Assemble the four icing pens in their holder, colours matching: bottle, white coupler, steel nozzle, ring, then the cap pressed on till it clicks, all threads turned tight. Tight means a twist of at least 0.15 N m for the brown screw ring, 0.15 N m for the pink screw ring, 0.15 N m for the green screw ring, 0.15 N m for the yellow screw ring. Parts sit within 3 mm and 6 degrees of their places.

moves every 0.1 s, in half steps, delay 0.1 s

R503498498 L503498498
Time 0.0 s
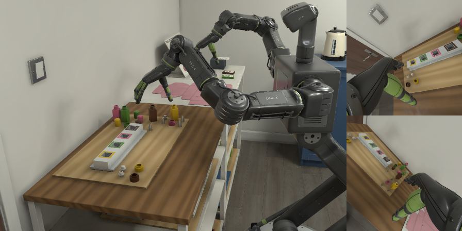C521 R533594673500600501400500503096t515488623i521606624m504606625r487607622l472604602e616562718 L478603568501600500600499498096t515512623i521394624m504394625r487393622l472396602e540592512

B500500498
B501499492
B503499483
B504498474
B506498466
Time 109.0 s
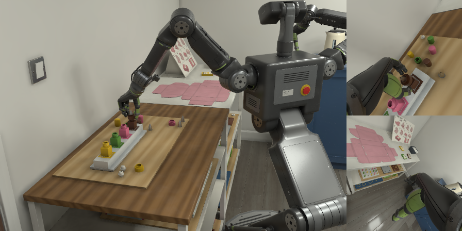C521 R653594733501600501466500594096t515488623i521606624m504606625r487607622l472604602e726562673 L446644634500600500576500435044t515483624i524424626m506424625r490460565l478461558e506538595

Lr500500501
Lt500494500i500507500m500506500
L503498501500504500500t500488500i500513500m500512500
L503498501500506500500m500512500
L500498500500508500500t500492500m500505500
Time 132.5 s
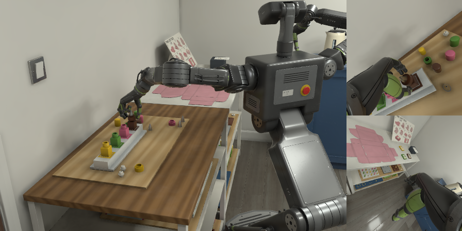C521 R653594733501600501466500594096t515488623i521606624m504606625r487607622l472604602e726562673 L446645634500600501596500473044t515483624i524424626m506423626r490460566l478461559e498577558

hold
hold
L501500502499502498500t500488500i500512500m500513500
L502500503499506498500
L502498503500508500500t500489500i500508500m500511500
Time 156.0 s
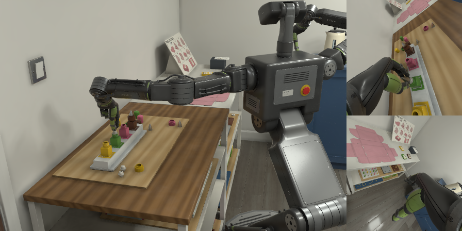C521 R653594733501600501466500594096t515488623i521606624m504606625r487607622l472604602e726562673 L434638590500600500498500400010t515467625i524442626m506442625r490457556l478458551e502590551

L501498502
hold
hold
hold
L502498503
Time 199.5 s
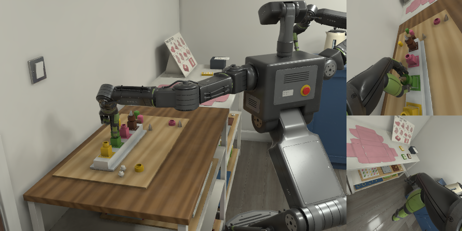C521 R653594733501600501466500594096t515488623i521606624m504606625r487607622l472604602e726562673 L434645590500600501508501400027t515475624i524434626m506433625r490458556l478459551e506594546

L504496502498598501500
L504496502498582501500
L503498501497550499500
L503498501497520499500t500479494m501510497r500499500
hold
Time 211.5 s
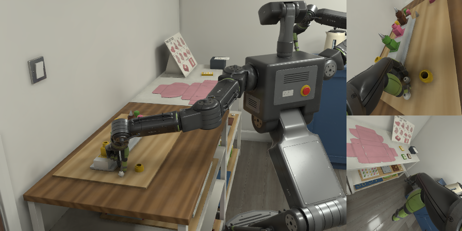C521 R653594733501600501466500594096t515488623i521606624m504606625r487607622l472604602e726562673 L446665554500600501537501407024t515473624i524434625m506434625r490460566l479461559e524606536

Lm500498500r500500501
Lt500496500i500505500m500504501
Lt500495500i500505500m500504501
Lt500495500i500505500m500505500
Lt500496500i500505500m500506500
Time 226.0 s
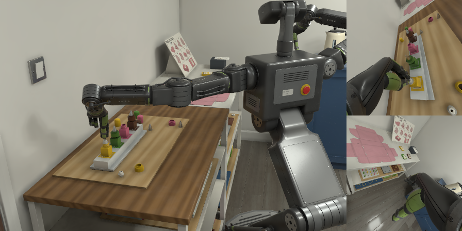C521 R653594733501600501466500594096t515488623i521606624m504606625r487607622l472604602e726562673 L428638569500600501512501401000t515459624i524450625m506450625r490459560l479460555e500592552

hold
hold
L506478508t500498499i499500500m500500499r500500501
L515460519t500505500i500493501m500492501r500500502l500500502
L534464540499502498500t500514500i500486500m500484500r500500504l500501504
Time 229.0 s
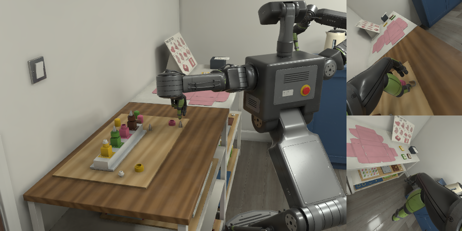C521 R653594733501600501466500594096t515488623i521606624m504606625r487607622l472604602e726562673 L503655657500600500473500404029t515475624i524431626m506431625r490459566l478461559e492588563

hold
hold
hold
L500500500
hold
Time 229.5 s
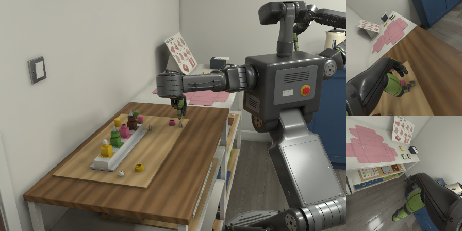C521 R653594733501600501466500594096t515488623i521606624m504606625r487607622l472604602e726562673 L503655657500600500473500404029t515475624i524431626m506431625r490459566l478461559e492588562

hold
hold
L496516501
L493532500
L496538501
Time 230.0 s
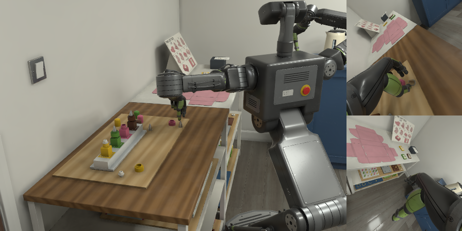C521 R653594733501600501466500594096t515488623i521606624m504606625r487607622l472604602e726562673 L503657657500600500473500404029t515475624i524431626m506431625r490459566l478461559e492588563

L498538501
L500534500
L500528500
L500520500
L501512502
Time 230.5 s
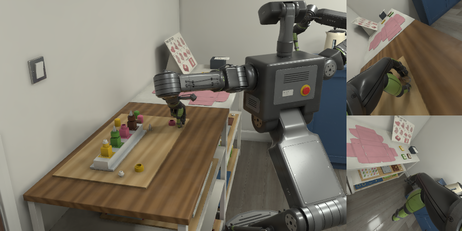C521 R653594733501600501466500594096t515488623i521606624m504606625r487607622l472604602e726562673 L502666657500600500473500404029t515475624i524431626m506431625r490459566l478461559e490589566

L501506502
L500506500
hold
hold
L500502500t500495500i500506500m500505500
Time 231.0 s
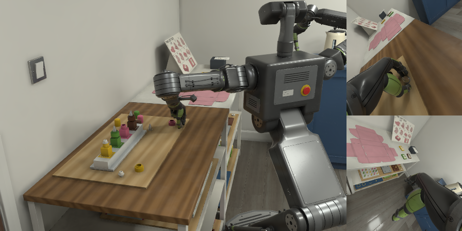C521 R653594733500600501466500594096t515488623i521606624m504606625r487607622l472604602e726562673 L502667657500600500473500404029t515476624i524431626m506431625r490459566l478461559e490589566

L500500500
Lt500495500i500507500m500505500
L502500499t500496500i500507499m500505500
Lt500496500i500507499m500505500
Lt500496500i500506500m500505500
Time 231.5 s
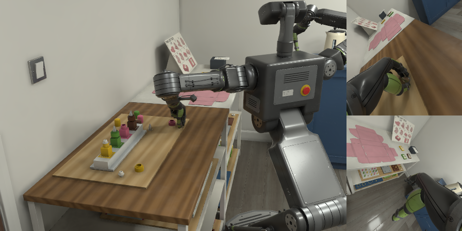C521 R653594733501600501466500594096t515488623i521606624m504606625r487607622l472604602e726562673 L502667657500600500473500404016t515470624i524440625m506438625r490459566l478461559e490589566

Lt500495500i500504500m500505500
Lt501500500m500503500
Lt501495499i499501499m500502499
Lt501490497i499503499m500503498r500500498l501500498
Lt502486496i499504498m500505497r500500497
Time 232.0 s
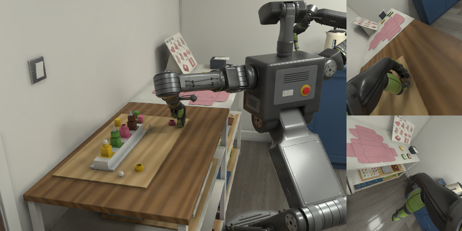C521 R653594733501600501466500594096t515488623i521606624m504606625r487607622l472604602e726562673 L502667657500600500473500404012t515470625i524443625m506441626r490459566l478461559e490589566

Ll501499497
L499496503i499506498m499507497r500500497
L499476498t501488497r500500497l501500498
L494456494l500500498
L481444479500498500500r500500497l500500498
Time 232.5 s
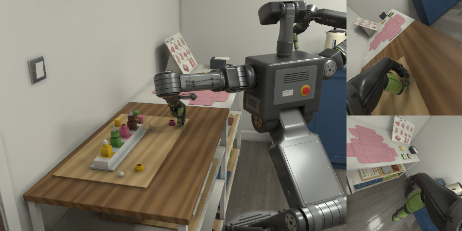C521 R653594733501600500466500594096t515488623i521606624m504606625r487607622l472604602e726562673 L502663657500600500473500404010t515467624i524443625m506442625r490459561l479460555e490588565

L467442462500496500500e539490450
L454450446500494500500r500499497l500499498
L445458436500494500500
L439464428499492498500
L434468424499490498500r499499498l500499498
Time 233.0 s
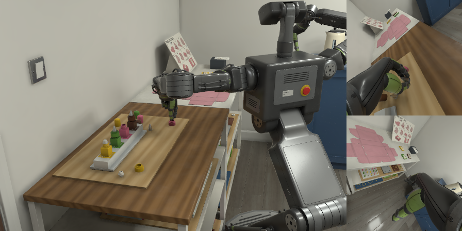C521 R653594733501600501466500594096t515488623i521606624m504606625r487607622l472604602e726563673 L491650643500600501477501403009t515467624i524443625m506442625r490459558l479459552e501585552

L429472420500490500500
L426474415500490500500
L425474413500488500500
L427474417498486501500
L424474416498486501500
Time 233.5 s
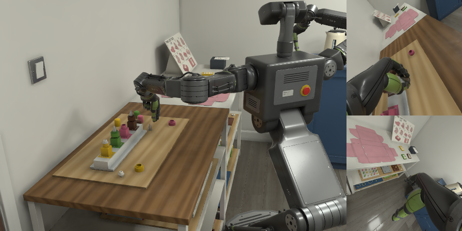C521 R653594733500600501466500594096t515488623i521606624m504606625r487607622l472604602e726563673 L472643620500600502488502401009t515467624i524443625m506442625r490458556l478458551e513586542

L425474418500488500500
L424474416499488498500t500489497i498506498r500499500
L426474415497486499500
L427474417498486501500
L428472418498488501500
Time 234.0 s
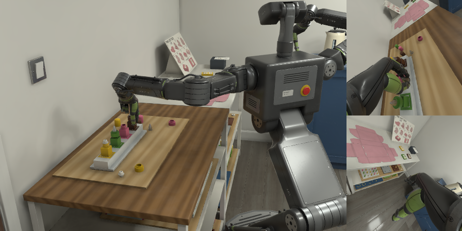C521 R653594733500600501466500594096t515488623i521606624m504606625r487607622l472604602e726563673 L452636597500600501500501400010t515467624i524443625m506442625r490457556l478458551e515588541

L429472420498490501500
L430478422498490501500
L432488425498492501500
L440498432498494501500
L456512453498494501500
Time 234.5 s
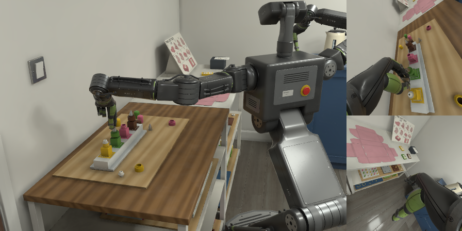C521 R653594733500600501466500594096t515488623i521606624m504606625r487607622l472604602e726563673 L433631575500600502509502400010t515467624i524444625m506442625r490457556l478458551e506589547

L475522474
L491522490
L497518499t499489497
L499512503
L499508503
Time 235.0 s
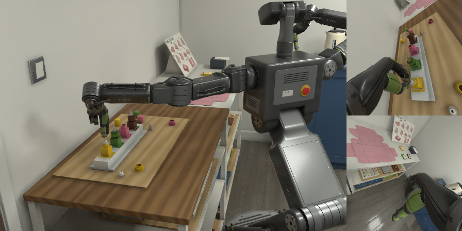C521 R653594733501600501466500594096t515488623i521606624m504606625r487607622l472604602e726563673 L428636569499600502511502401010t514467625i524444625m506442625r490457556l478458551e500591552

L501506502
L501504502
L501502502500498500500
hold
L502498503
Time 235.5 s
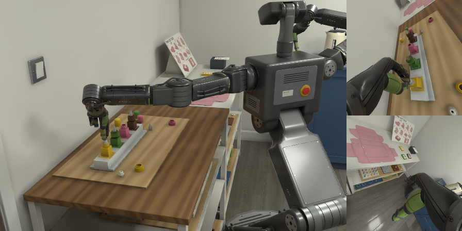C521 R653594733501600501466500594096t515488623i521606624m504606625r487607622l472604602e726563673 L428638569499600501512502401010t513468625i524444625m506442625r490457556l478458551e500592552

hold
hold
Lt501488496
hold
hold
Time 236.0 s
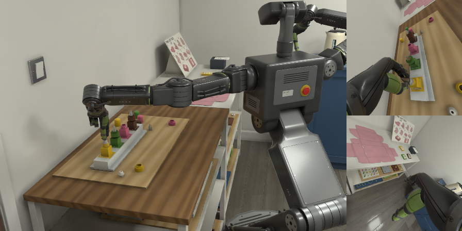C521 R653594733501600501466500594096t515488623i521606624m504606625r487607622l472604602e726563673 L428638569499600502512502401009t513467624i524444625m506442625r490457556l478458551e500592552

hold
L502496503
hold
hold
hold
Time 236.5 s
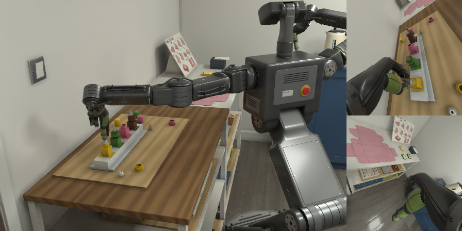C521 R653594733501600501466500594096t515488623i521606624m504606625r487607622l472604602e726563673 L428638569499600502512502401009t513467624i524444625m506442625r490457556l478458551e501592552

L503502501504500502500t502483494i498508497m500508496
L504506499506500506500t503480493i498509496m500510495
L504508499506500506500
L504506502i498510496
L502504503i498509497
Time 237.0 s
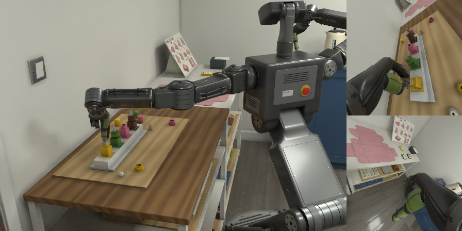C521 R653594733501600501466500594096t515488623i521606624m504606625r487607622l472604602e726563673 L429640569496600505512506401009t514467624i523444625m506442625r490457556l478458551e502594550

L501506504
L501510504
L501514502
L501520502
L500524500
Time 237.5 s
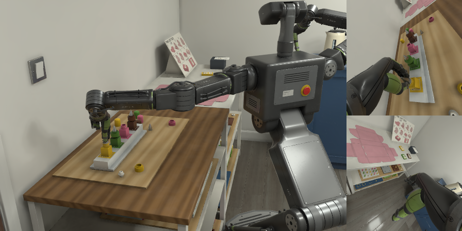C521 R653594733500600501466500594096t515488623i521606624m504606625r487607622l472604602e726562673 L429641569496600506512506401008t514467624i523444625m506442624r490457556l478458551e502595550

L498524501
L498520501
L498518501
hold
L497512499
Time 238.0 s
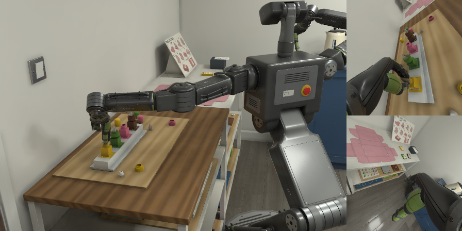C521 R654594733500600501466500594096t515488623i521606624m504606625r487607622l472604602e726562673 L429643569495600506512507401008t514468624i523445625m506443623r490457556l478458551e502597550

L497504499
L498500501
L498496501e498488501
L500496500e500492500
Le500496500
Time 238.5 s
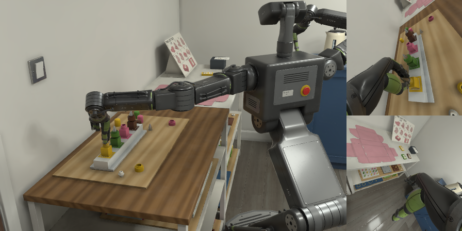C521 R653594733501600501466500594096t515488623i521606624m504606625r487607622l472604602e726563673 L429643569497600505512506401008t514467624i523445625m506442624r490457556l478458551e502595550

hold
hold
L502496503t502485495i499507497m500508497
L502494503t501495499i500502499m500503499
Lt500501500i500499500m500499500
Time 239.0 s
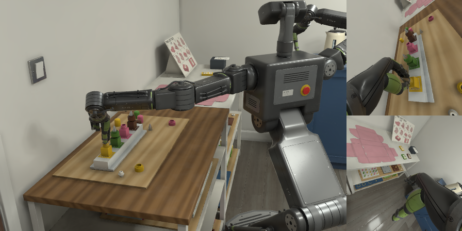C521 R653594733501600501466500594096t515488623i521606624m504606625r487607622l472604602e726562673 L429642569496600505512506401009t515467624i524445625m506442625r490457556l478458551e502595550

L504492502t500503500i499497500m500497500
L512480497500502500500t499505500i500495500m500495500
L526470492499506498500t500516500i500481500m500482500r500500503l500501504
L553482479497514499500i500480500m500483500r500501504l500501503
L580500468496522498500t501510500i500486500m500488500r500502507l501502506
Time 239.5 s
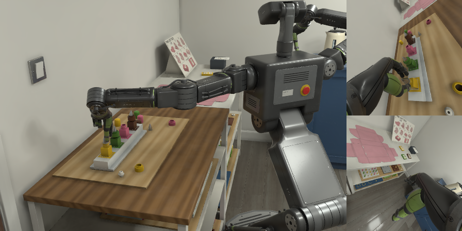C521 R653594733501600501466500594096t515488623i521606624m504606625r487607622l472604602e726562673 L433638567497600505508505400032t514478625i524432626m506430625r490457558l478459553e505593548

L596516460496530498500r500501504l500500503
L599528460496534498500r500499503l500500503
L589542467496534498500r500500502l500500502
L573550472496530498500r500500502
L545548484496520498500t500499500
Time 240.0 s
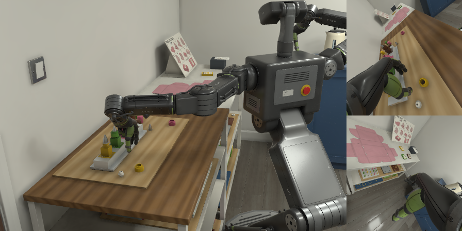C521 R653594733501600501466500594096t515488623i521606624m504606625r487607622l472604602e726562673 L457646557499600502481501402047t515484624i524423625m506422625r490459564l478460558e520595537

L521540495498510497500r500501501l501500501e505508497
L506526501499506498500r500501501
L501514502
Lr500500501l500501501
L501500502r500500501
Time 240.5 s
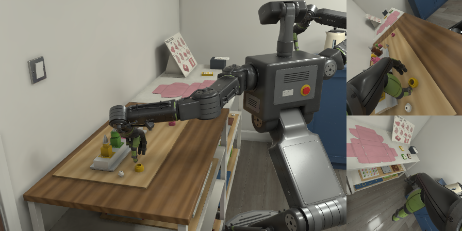C521 R653594733501600501466500594096t515488623i521606624m504606625r487607622l472604602e726562673 L461654555500600500473500404046t515484624i524423625m506422625r490460565l479460559e523598535

hold
hold
L499498503
hold
hold
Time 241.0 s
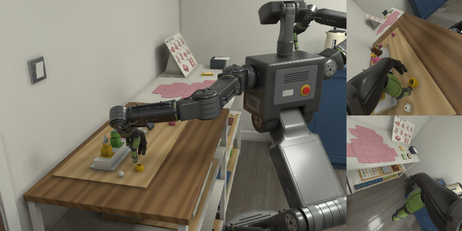C521 R653594733501600501466500594096t515488623i521606624m504606625r487607622l472604602e726562673 L461654555500600500473500404046t515484624i524423625m506422625r490460566l478461560e523598535

hold
L500514500
L498530501
L498536501
L501536502
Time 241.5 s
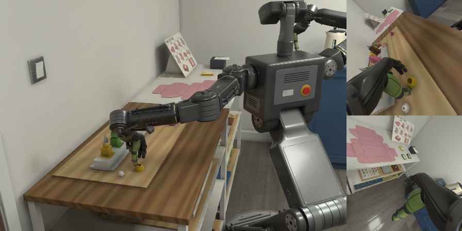C521 R653594733501600501466500594096t515488623i521606624m504606625r487607622l472604602e726562673 L461659555500600501473501404046t515484624i524423625m506422625r490460566l478461560e522600536

L501534502
L501526502
L499514503
hold
hold
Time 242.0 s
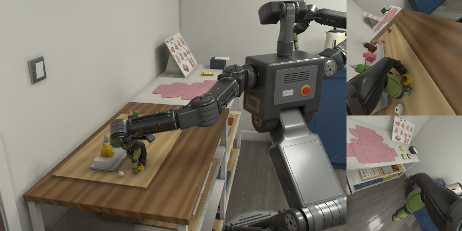C521 R653594733501600501466500594096t515488623i521606624m504606625r487607622l472604602e726562673 L461666555500600500473501404046t515484624i524423625m506422625r490460566l478461560e522604536

hold
hold
L501496502e507524500
Le511546502
Le506550506
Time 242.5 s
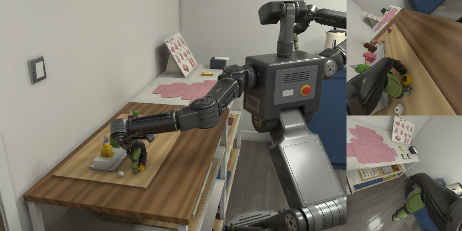C521 R653594733501600501466500594096t515488623i521606624m504606625r487607622l472604602e726562673 L461666555500600500473500404046t515484624i524423625m506422625r490460566l478461560e522606536

Le503546508
Le501540509
hold
hold
L501498502
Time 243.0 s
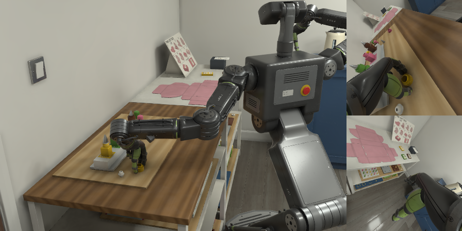C521 R653594733501600501466500594096t515488623i521606624m504606625r487607622l472604602e726562673 L461666555500600500473501404046t515484624i524423625m506422625r490460566l479461560e523616538

hold
hold
Lt500495500i500505500m500505500
hold
L501498502t500495500i500505500
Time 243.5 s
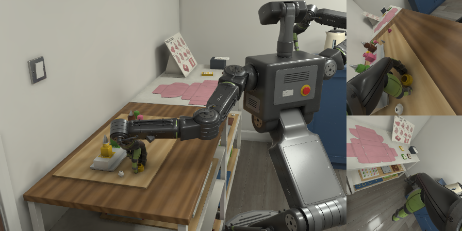C521 R653594733501600501466500594096t515488623i521606624m504606625r487607622l472604602e726562673 L461666555500600500473500404041t515481624i524425625m506425625r490460566l479461560e523616538

Lt500496500i500505500m500505500e501492497
Lt500496500i500505500
Lt500496500i500505500m500504500
Lt500496500i500505500m500505500
Lt500501500i500501500
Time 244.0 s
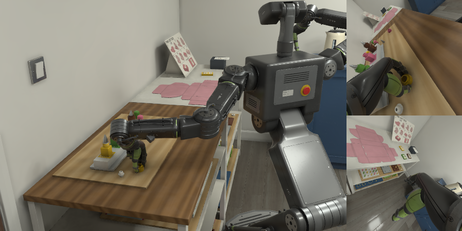C521 R653594733501600501466500594096t515488623i521606624m504606625r487607622l472604602e726562673 L461666555500600500473500404030t515477625i524432626m506431625r490460566l478461560e523615538

Lt500496499i499502499m500500499
Lt501487497i499505498m500503498r500500498l500499498
Lt502479494i499509497m500506497r500500497l501500497
Lt502477493i499511497m500509497l501499497
L501492502t502479494r500500497l501499497
